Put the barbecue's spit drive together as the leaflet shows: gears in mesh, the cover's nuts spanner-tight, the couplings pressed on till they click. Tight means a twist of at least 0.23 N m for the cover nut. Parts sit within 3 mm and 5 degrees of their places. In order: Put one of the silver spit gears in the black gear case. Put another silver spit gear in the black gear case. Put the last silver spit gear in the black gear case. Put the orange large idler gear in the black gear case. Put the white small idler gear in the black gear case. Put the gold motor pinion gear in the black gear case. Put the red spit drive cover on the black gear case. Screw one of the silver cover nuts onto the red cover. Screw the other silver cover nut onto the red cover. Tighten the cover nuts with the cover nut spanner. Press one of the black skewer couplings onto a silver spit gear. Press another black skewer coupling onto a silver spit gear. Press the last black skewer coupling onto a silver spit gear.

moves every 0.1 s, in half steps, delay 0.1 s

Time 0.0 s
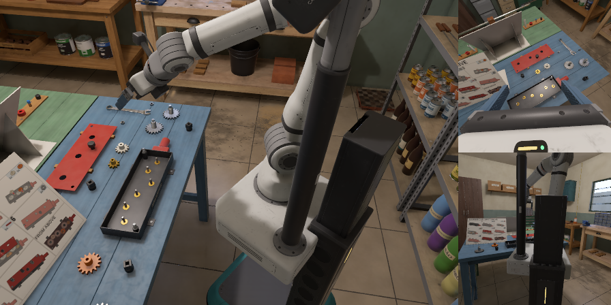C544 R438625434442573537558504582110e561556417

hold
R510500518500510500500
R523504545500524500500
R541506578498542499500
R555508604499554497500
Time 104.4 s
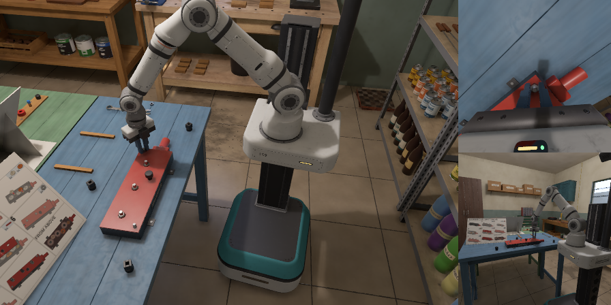C544 R421714476500600500581500559016e481584481

R500500500502616501500
R498500499502616501500
R498500499500616500500
R498500499500616500500
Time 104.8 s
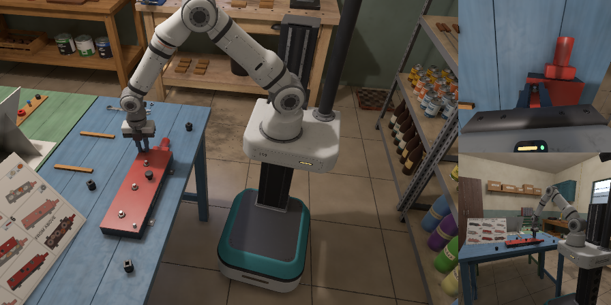C544 R421714476500600500598500482016e481584481

R498500499500616500500
R498500499500616500500
R498500499502618501500
R497500501502618501500
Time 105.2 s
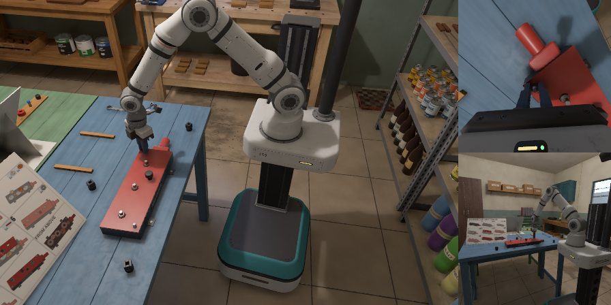C544 R421714476500600500556500417016e481584481

R497500501500616500500
R497500501500616500500
R497500501500616500500
R497500501502616501500
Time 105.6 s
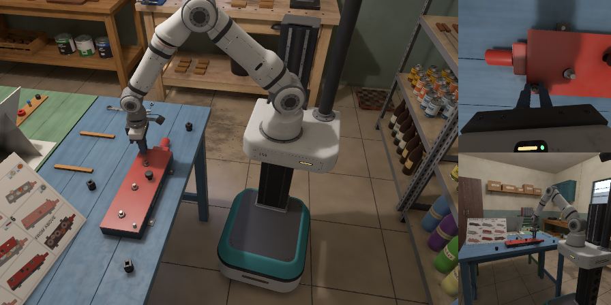C544 R421714476500600500478500402016e481584481

R497500501502616501500
R497500501502616501500
R497500501500616500500
R499500502500616500500
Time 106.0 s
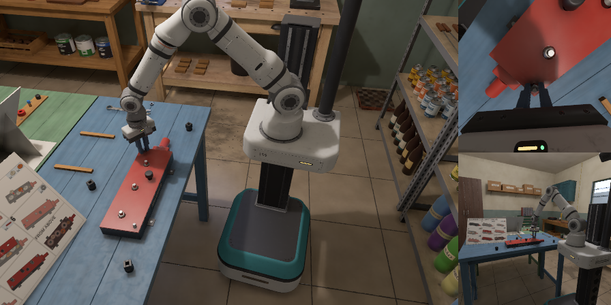C544 R421714475500600500415500448016e481584481

R499500502502618501500
R499500502503618499500
R499500502503616499500
R499500502500616500500
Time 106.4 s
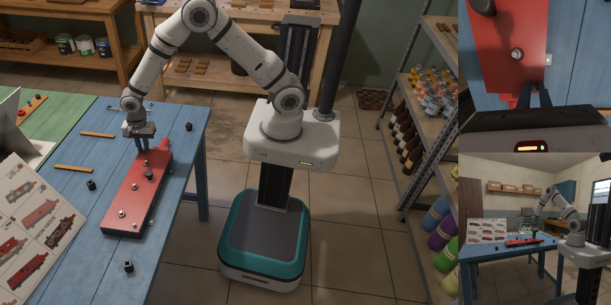C544 R421714475500600500403500526016e481584481

R499500502500616500500
R499500502502616501500
R499500502502600501500
R499500502500558500500
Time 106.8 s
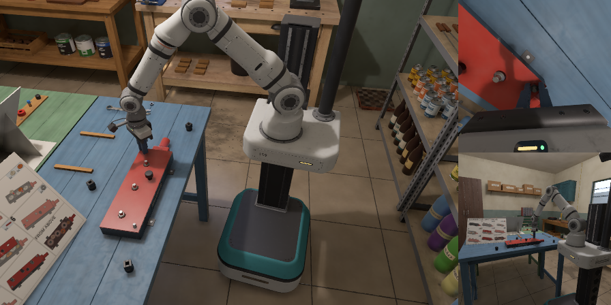C544 R421714475500600500451500587016e481584481

R499500502500520500500
hold
hold
R500500500500500500511
hold
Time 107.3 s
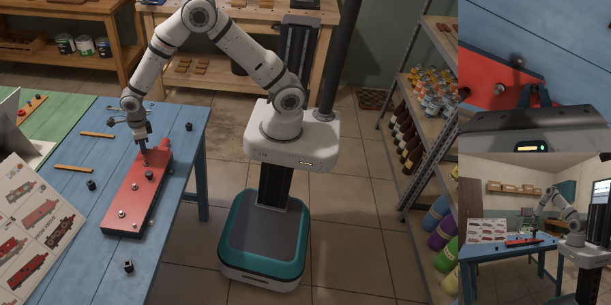C544 R421714475500600500466500594016e481584481

hold
hold
R502500501500482500500
R502500501500442500500
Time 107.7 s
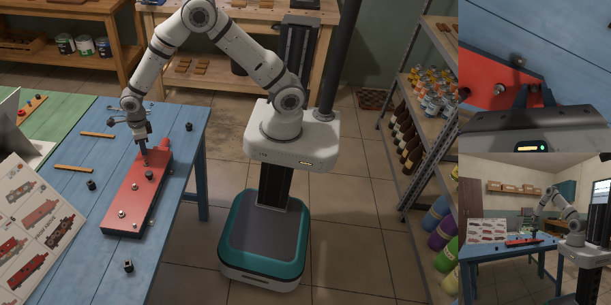C544 R421714475500600500466500594027e481584481

R500500500500406500500
R500500500500390500500
R500500500500388500500
R500500500500386500500
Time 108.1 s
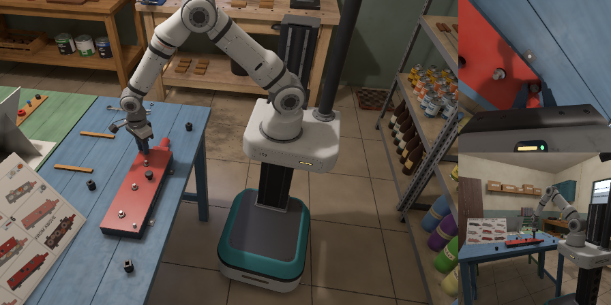C544 R421714476500600500417500556027e481584481

R500500500500386500500
R500500500498386499500
R500500500498388499500
R500500500500388500500
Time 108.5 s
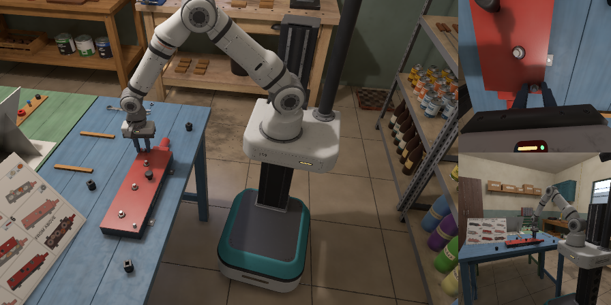C544 R421714476500600500402500481027e480584481

R500500500500386500500
R500498500500386500500
R500498500498386499500
R500500500500388500500
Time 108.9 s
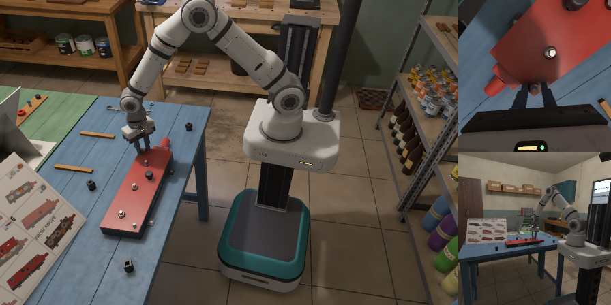C544 R421714476500600500444500417027e481584481

R500500500500388500500
R500500500500386500500
R500500500498402499500
R500500500500442500500
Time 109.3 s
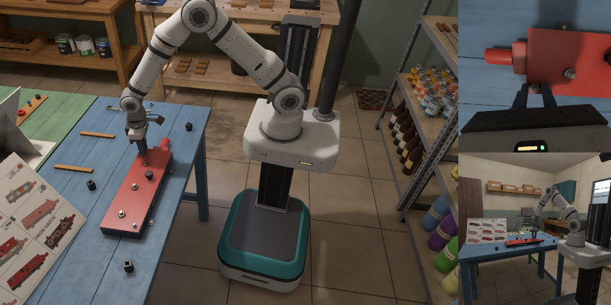C544 R421714476500600500519500402027e480584481

hold
hold
hold
R500500500500500500482
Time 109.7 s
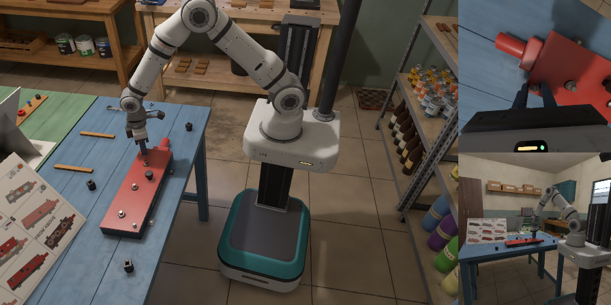C544 R421714476500600500534500406027e481584481

hold
hold
hold
hold
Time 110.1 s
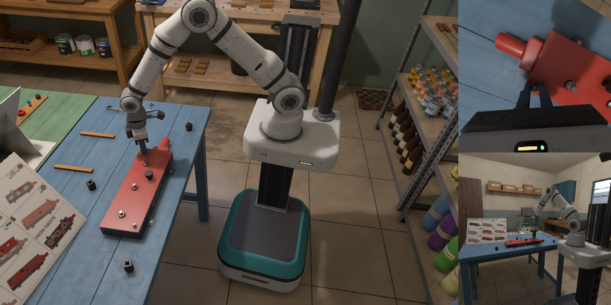C544 R421714475500600500534500406016e481584481

hold
R500500500500516500500
R500500500500554500500
R500500500500588500500
R500500500500604500500
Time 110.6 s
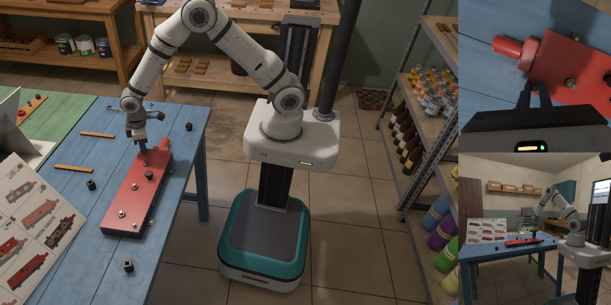C544 R421714476500600500512500401016e480584481

R500500500500608500500
R500500500500608500500
R500500500500608500500
R500500500500606500500
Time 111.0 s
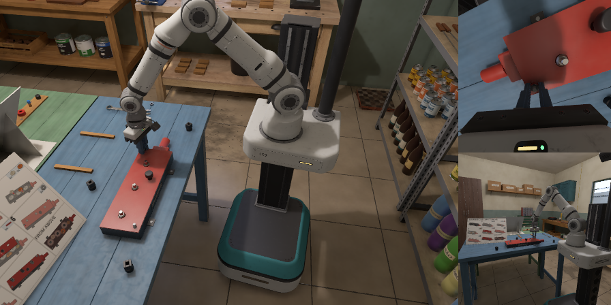C544 R421714476500600500442500419016e480584481

R500500500500606500500
R500500500500606500500
R500500500502608501500
R498500499503608499500
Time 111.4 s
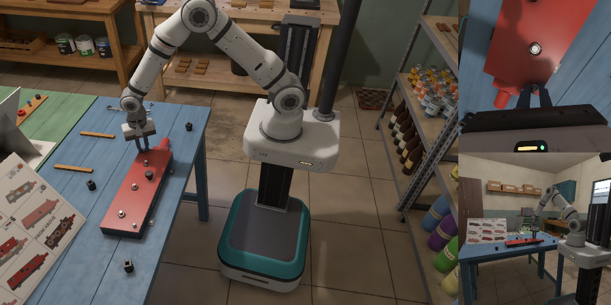C544 R421714476500600500402500479016e480584481

R498500499500608500500
R498500499500606500500
R498500499500592500500
R498500499500554500500
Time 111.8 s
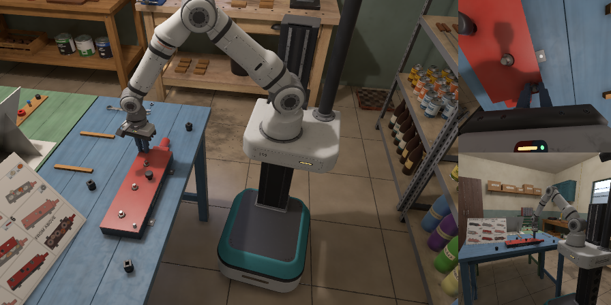C544 R421714476500600500414500550016e480584481

hold
hold
R498500499500506500500
R498500499500510500500
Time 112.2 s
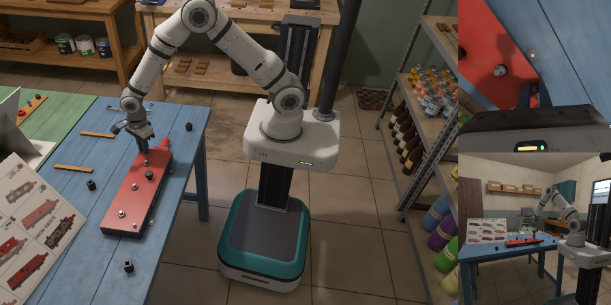C544 R421714476501600500423500563016e480584481

R498500499500514500500
R498500499500514500500
R498500499500514500500
R498500499502514501500
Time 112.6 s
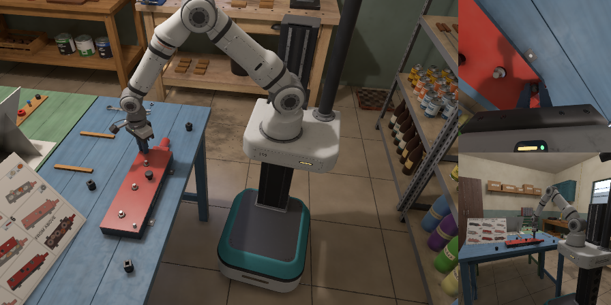C544 R421714476501600500429501570016e480584481

R500500500500498500500
hold
hold
hold
